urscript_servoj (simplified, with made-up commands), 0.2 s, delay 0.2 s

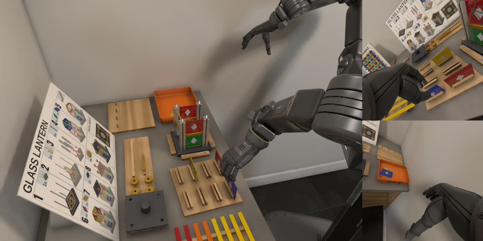R joints 11 125 12 131 98 -66 67, 399 -308 251, 0 0 -100, 95 -32 0, 81, tips 13 -10 103, 18 89 104, 3 90 105, -11 90 102, -24 88 86. L joints 138 27 -140 134 76 -70 135, 430 167 86, 0 1 -100, -80 -60 -1, 16, tips 13 -25 105, 18 -54 105, 3 -54 105, -11 -54 102, -23 -56 92. Torso joints 656. Base. Camera 450 691 695, 19 -75 -64, -97 -23 -1
right: servoj([0.1948, 2.1838, 0.2129, 2.2938, 1.7064, -1.1576, 1.1752])
right: rq_move(0)
right: set_thumb([0.013, -0.010, 0.103])
right: set_index([0.018, 0.089, 0.104])
right: set_middle([0.003, 0.090, 0.105])
right: set_ring([-0.011, 0.090, 0.102])
right: set_little([-0.024, 0.088, 0.086])
left: servoj([2.4124, 0.4651, -2.4461, 2.3380, 1.3338, -1.2235, 2.3600])
left: rq_move(205)
left: set_thumb([0.013, -0.025, 0.105])
left: set_index([0.018, -0.054, 0.105])
left: set_middle([0.003, -0.054, 0.105])
left: set_ring([-0.011, -0.054, 0.102])
left: set_little([-0.023, -0.056, 0.092])
set_torso([0.656])
set_base([0.000, 0.000, 0.0000])

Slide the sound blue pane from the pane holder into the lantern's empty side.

right: servoj([0.1966, 2.1831, 0.2121, 2.2946, 1.7064, -1.1582, 1.1751])
left: servoj([2.3468, 0.4488, -2.4642, 2.3251, 1.2724, -1.2160, 2.4132])
left: rq_move(204)
left: set_middle([0.004, -0.054, 0.105])
left: set_ring([-0.011, -0.055, 0.102])
set_base([0.000, 0.000, 0.0006])
